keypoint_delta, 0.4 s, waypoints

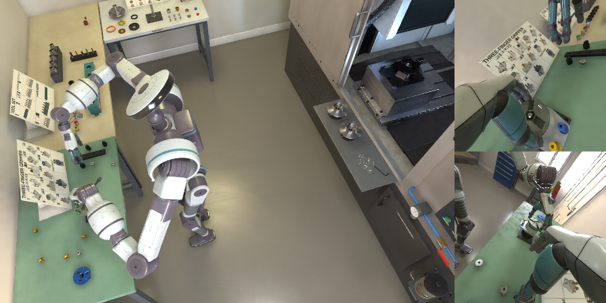R -948 1613 1040, 0 100 0, 20 0 -98, 106, tips 21 -7 154, 29 117 157, 6 122 155. L -871 1674 752, -3 100 0, 96 3 -27, 85, tips 21 -5 154, 30 -111 155, 6 -110 155. Base. Camera 1805, -4 84 53, 100 5 0

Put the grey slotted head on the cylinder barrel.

R500500500499500505501500496t500500500i500505498m500500500 L500506500485500504514500496t501484500i499509500m500506499 B500500500
